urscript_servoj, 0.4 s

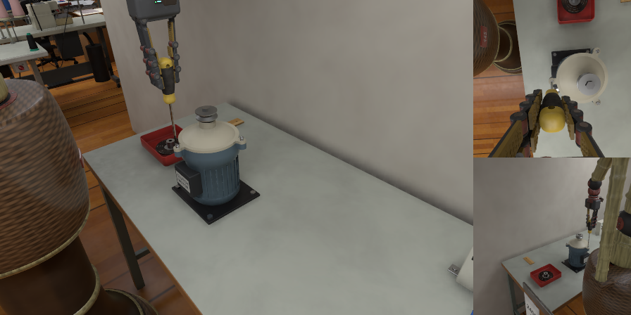R joints 14 -7 34 113 0 39 -115, 427 -100 381, 0 0 -100, 98 19 -1, 31. Torso joints 384. Base. Camera 278 -806 623, 33 76 -55, 90 -43 -5
servoj([0.2500, -0.1151, 0.5989, 1.9807, -0.0014, 0.6787, -2.0100])
rq_move(196)
set_torso([0.384])
set_base([0.000, 0.000, 0.0000])

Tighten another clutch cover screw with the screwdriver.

servoj([0.2562, -0.1112, 0.5988, 1.9771, -0.0016, 0.6794, -2.0247])
rq_move(255)
